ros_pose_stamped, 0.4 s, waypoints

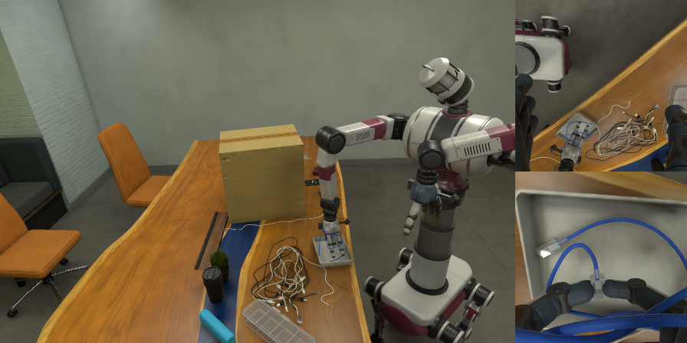R 377 -334 799, 3 4 -100, 47 88 5, 7, tips 0 -15 129, 23 97 134, 0 9 131, -23 96 135. L 480 120 1222, 0 0 -100, 100 0 0, 126, tips 0 76 145, 23 -74 147, 0 -74 147, -23 -74 147. Camera 1423 537 1915, -53 -71 -46, -77 63 -8
right_pose: {position: {x: 0.3767, y: -0.3344, z: 0.7990}, orientation: {x: 0.241, y: 0.970, z: 0.024, w: 0.008}}
right_gripper: {position: 0.0068}
right_thumb: {thumb_x: 0.0000, thumb_y: -0.0155, thumb_z: 0.1295}
right_index: {index_x: 0.0230, index_y: 0.0968, index_z: 0.1343}
right_middle: {middle_x: 0.0000, middle_y: 0.0090, middle_z: 0.1313}
right_ring: {ring_x: -0.0230, ring_y: 0.0957, ring_z: 0.1352}
left_pose: {position: {x: 0.4800, y: 0.1200, z: 1.2219}, orientation: {x: 0.707, y: 0.707, z: 0.001, w: 0.001}}
left_gripper: {position: 0.1261}
left_thumb: {thumb_x: 0.0000, thumb_y: 0.0757, thumb_z: 0.1449}
left_index: {index_x: 0.0230, index_y: -0.0741, index_z: 0.1465}
left_middle: {middle_x: 0.0000, middle_y: -0.0741, middle_z: 0.1465}
left_ring: {ring_x: -0.0230, ring_y: -0.0741, ring_z: 0.1465}

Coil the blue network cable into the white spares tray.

right_pose: {position: {x: 0.3760, y: -0.3329, z: 0.7986}, orientation: {x: 0.241, y: 0.970, z: 0.024, w: 0.008}}
right_gripper: {position: 0.0000}
right_thumb: {thumb_x: 0.0000, thumb_y: -0.0114, thumb_z: 0.1274}
right_index: {index_x: 0.0230, index_y: 0.0971, index_z: 0.1342}
right_middle: {middle_x: 0.0000, middle_y: 0.0018, middle_z: 0.1273}
right_ring: {ring_x: -0.0230, ring_y: 0.0969, ring_z: 0.1343}
left_pose: {position: {x: 0.4803, y: 0.1200, z: 1.2218}, orientation: {x: 0.707, y: 0.707, z: -0.001, w: 0.001}}
